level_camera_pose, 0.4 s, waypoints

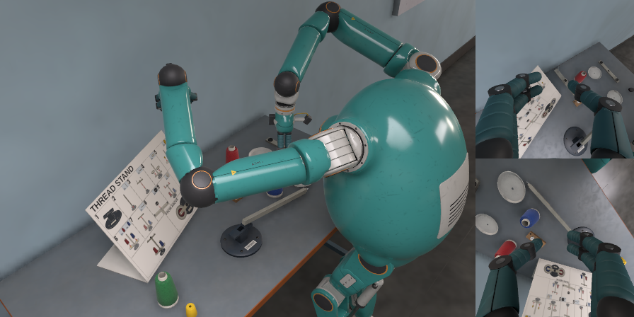R 98 821 1100, -5 100 0, 4 0 -100, 38, tips 0 -28 146, 12 27 147, -12 27 147. L -220 654 1138, -13 71 70, 98 0 18, 40, tips 0 29 145, 12 -28 147, -12 -27 146. Base. Camera 1088, -3 61 79, 100 5 0
R525705525495600500504500400038t500500500i500500500m500500500 L445664534487571570598500518040t500500500i500500500m500500500 B500500500

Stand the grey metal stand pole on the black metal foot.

R524725524487599492550500413039
